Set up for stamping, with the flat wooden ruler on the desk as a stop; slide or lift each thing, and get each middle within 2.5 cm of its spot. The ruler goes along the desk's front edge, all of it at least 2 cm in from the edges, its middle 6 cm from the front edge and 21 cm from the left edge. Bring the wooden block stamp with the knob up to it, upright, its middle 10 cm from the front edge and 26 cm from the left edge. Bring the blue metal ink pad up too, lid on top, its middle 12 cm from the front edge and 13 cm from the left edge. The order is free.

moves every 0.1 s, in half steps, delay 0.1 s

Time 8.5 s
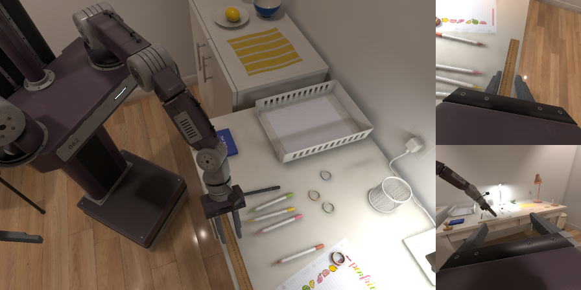C558 R393661271599510495497481402110e333592286 L507703296518583446405500469036e460611372

hold
L501500502
L501512497
L502526495
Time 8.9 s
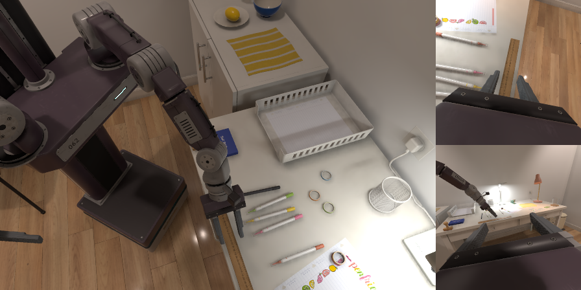C558 R393661271599510495497481402110e333592287 L507703296518583446405500469047e460611372

L502532495
L502530495
L501526497
L500518500
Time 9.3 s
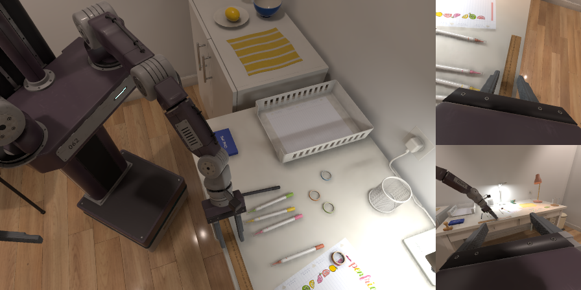C558 R393661271599510495497481402110e333592287 L508710294517583447405500469047e460619372

L500508500
L500504500
hold
hold
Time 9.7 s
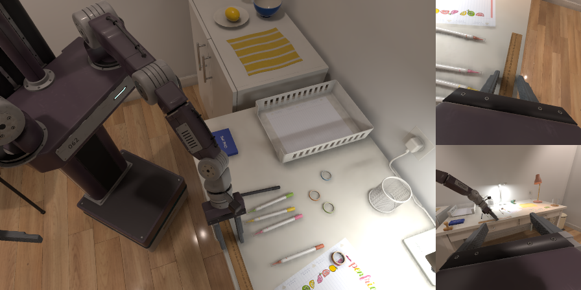C558 R393661271599510495497481402110e333592286 L507712294518583446405500469047e460622372

L500502500500500500460
L500502500500500500460
L500502500500500500460
L500502500498500501467
hold
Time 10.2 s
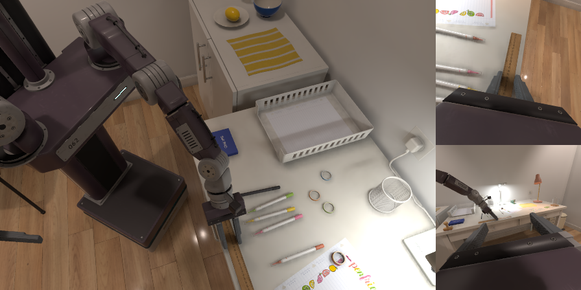C558 R393661271599510495497481402110e333592286 L508712294517583447405500469032e460623372

L499502503500500500500
hold
L499500503
L500486504
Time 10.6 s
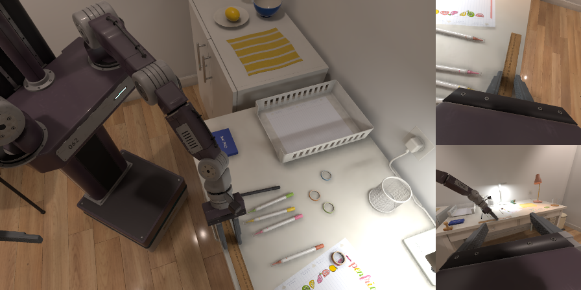C558 R393661271599510495497481402110e333592286 L508712294518582446405500469032e460622372

L500470504
L501460502
L499464503
L499478503
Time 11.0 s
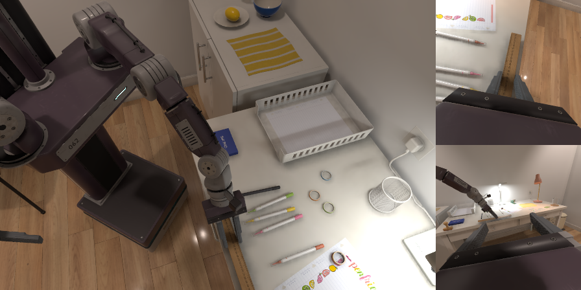C558 R393661271599510495497481402110e333592286 L508707294517582446405500469032e460617372

hold
hold
hold
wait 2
L499496503
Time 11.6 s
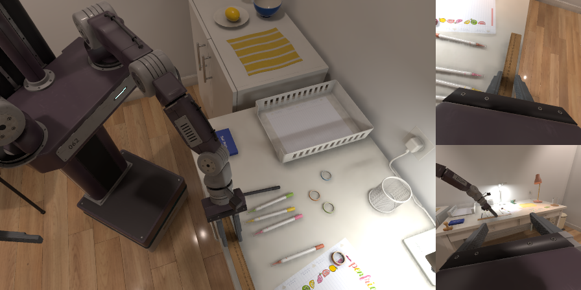C558 R393661271599510495497481402110e333592287 L508704294517583446405500469032e460615372

L500496504
hold
hold
hold
L494498522
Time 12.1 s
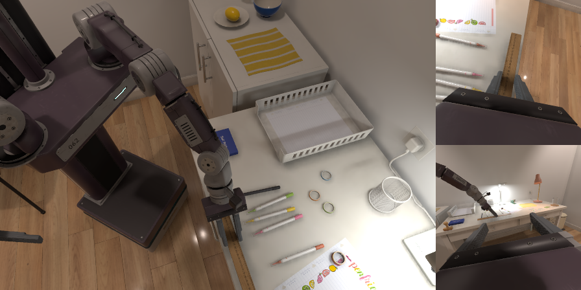C558 R393661271599510495497481402110e333592287 L508704294517583446405500469032e460614372

L490498545
L485496571
L480498590
L479500603
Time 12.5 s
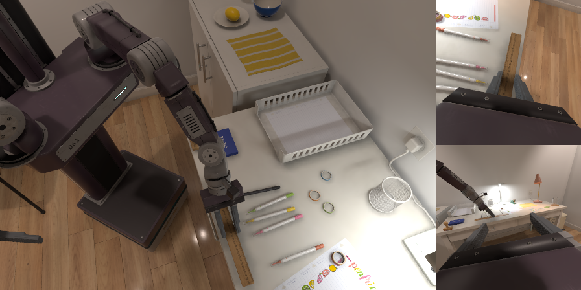C558 R393661271599510495497481402110e333592286 L506704302518582446405500469032e462605374

L478500606
L475500605
L475500605
L477500604
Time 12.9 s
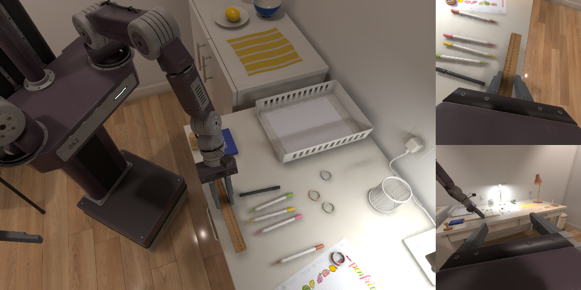C558 R393661271599510495497481402110e333592286 L502704324518582446405500469032e465593382

L476502602
L477502600
L480502594
L485518571
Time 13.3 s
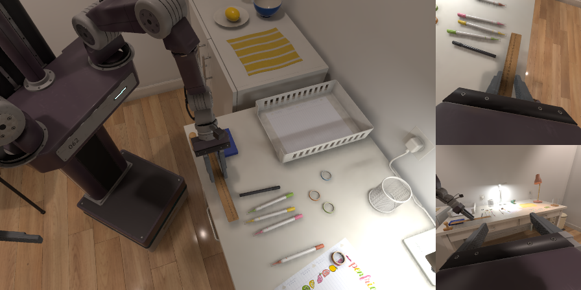C558 R393661271599510495497481402110e333592286 L497704346518582446405500469032e469587393

L492534540
L496536517
L500526504
L501512502
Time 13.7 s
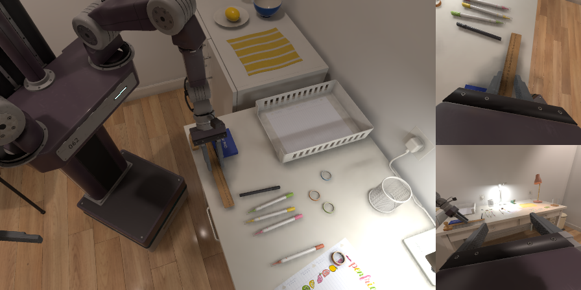C558 R393661271599510495497481402110e333592286 L495710357517583446405500469032e474591398

hold
hold
hold
L501500502500500500527
hold
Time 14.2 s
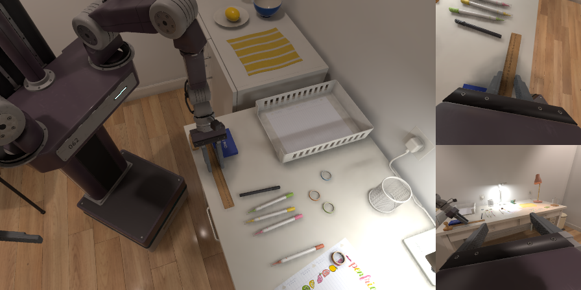C558 R393661271599510495497481402110e333592286 L495711357517583446405500469032e474592398

hold
hold
L499496503
L497478508
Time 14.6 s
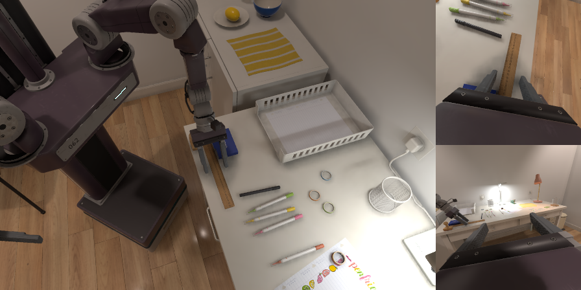C558 R393661271599510495497481402110e333592286 L495712357517583446405500469059e474593398

L494456513500502500500
L492432518500508500500
L488414524500516500500
L479410534500524500500
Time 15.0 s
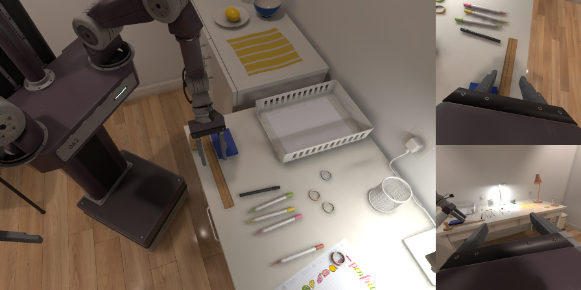C558 R393661271599510495497481402110e333592286 L494700359516583446404500473059e472584401

L468420549501530502500
L457450569501532502500
L450480585501532502500
L446502586501532502500
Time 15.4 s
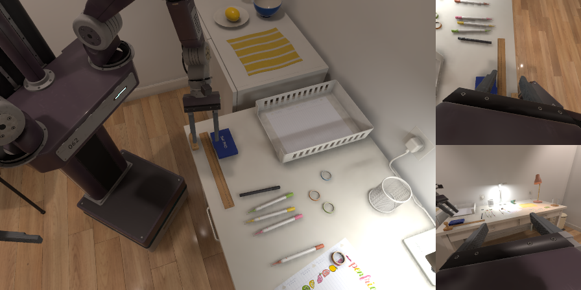C558 R393661271599510495497481402110e333592286 L486686372504583444400501494059e465570412

L450514578501530504500
L460522557503522503500
L470526533503516501500
L484518515
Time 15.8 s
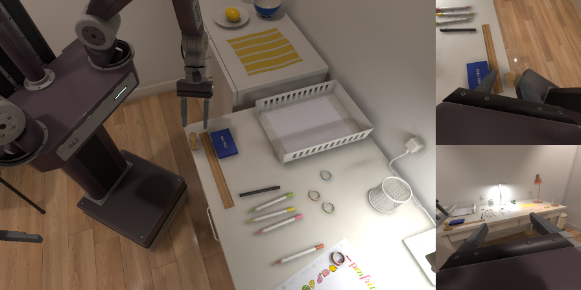C558 R393661271599510495497481402110e333592286 L477689386493584445401500513059e467570423

hold
hold
hold
hold
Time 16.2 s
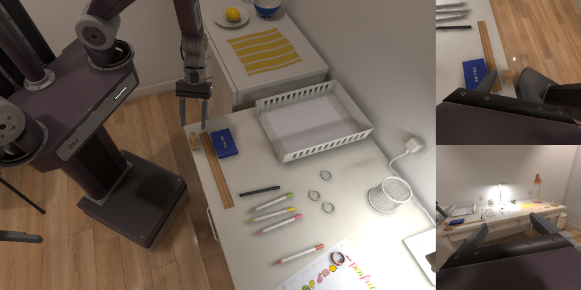C558 R393661271599510495497481402110e333592286 L476691387492584446401500515059e468572424

hold
L503502501
hold
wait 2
L497516493
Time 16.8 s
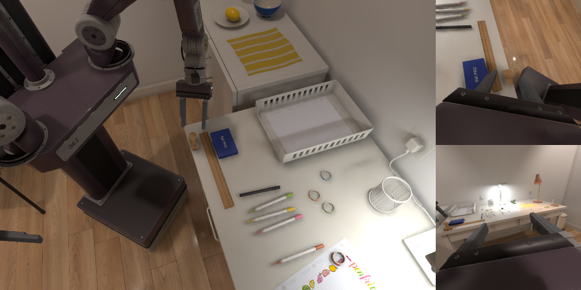C558 R393661271599510495497481402110e333592286 L476691387492584446401500515059e468572424

L496534484
L496544480
L498544479
L500538483
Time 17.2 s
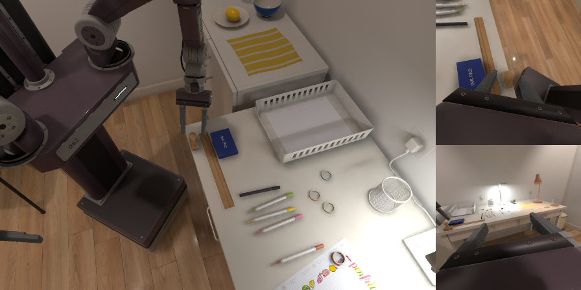C558 R393661271599510495497481402110e333592286 L475698383492584446401500515059e472577422

L499528487
L500514494
hold
hold
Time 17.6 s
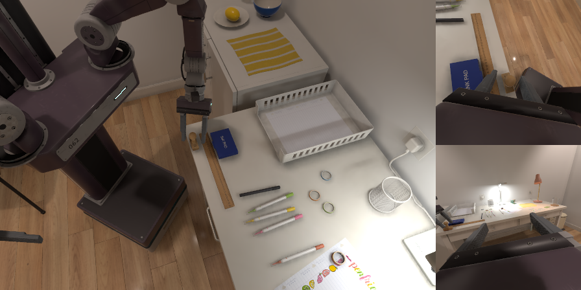C558 R393661271599510495497481402110e333592286 L475704381492584446401500515059e476583418

hold
L501498502500500500460
L501500502500500500460
L501500502500500500460
L501500502500500500461
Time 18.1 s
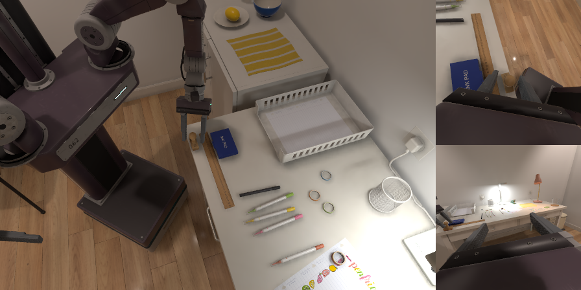C558 R393661271599510495497481402110e333592286 L475703381492584446401500515038e476583418

hold
hold
L500496500
L500484500
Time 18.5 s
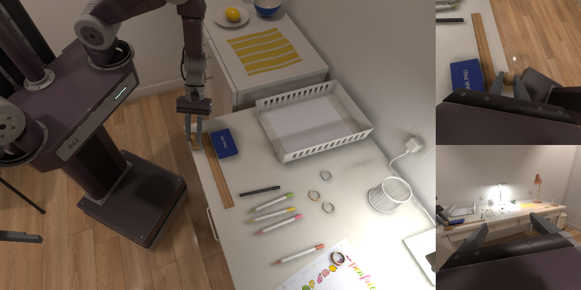C558 R393661271599510495497481402110e333592286 L475704381492584446401500515025e476583418

L499470503
L499466503
L500468500
L500482500
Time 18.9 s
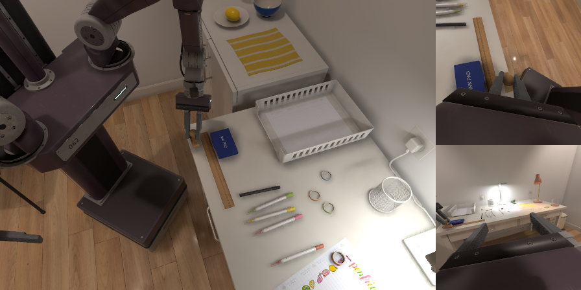C558 R393661271599510495497481402110e333592286 L475698381492584446401500515025e473578419

hold
L501500502
hold
L504498499
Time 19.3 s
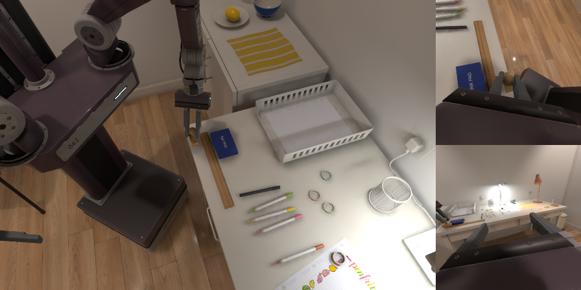C558 R393661271599510495497481402110e333592286 L475696381492584446401500515025e471576419

L517498484
L534500467
L555500448
L570498433
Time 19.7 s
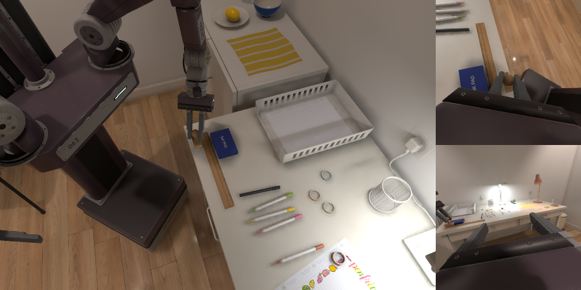C558 R393661271599510495497481402110e333592286 L478696377492584446401500515025e471577416

L579498428
L582498424
L580498425
L577500428
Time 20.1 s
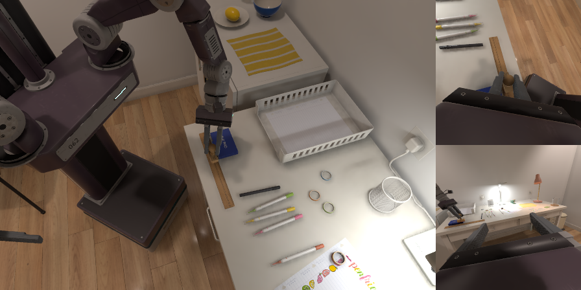C558 R393661271599510495497481402110e333592286 L494696361491584447401499516025e473582407

L559516444
L540530465
L519532484
L507526497497498499500
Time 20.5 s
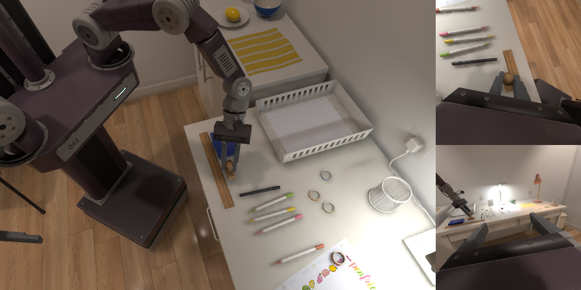C558 R393661271599510495497481402110e333592286 L507700349491584447401499515025e476593400

L501516504
hold
hold
hold
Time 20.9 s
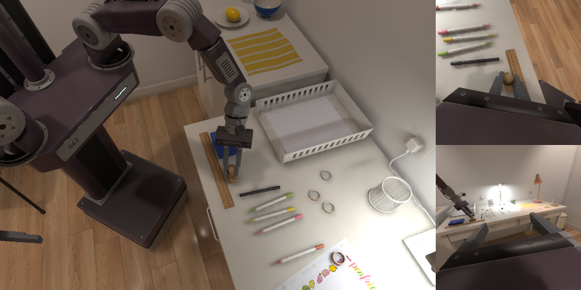C558 R393661271599510495497481402110e333592286 L508704348492583446401500515025e477597400

L499500503500500500540
L499500503500500500540
L499502503500500500540
L499500503500500500540
L499500503500500500540
L499500503500500500540
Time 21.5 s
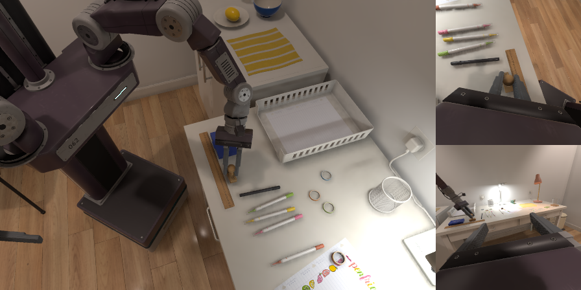C558 R393661271599510495497481402110e333592286 L508704348492584446401500515030e477596400

L501500502500500500534
hold
L500496504
L500482511
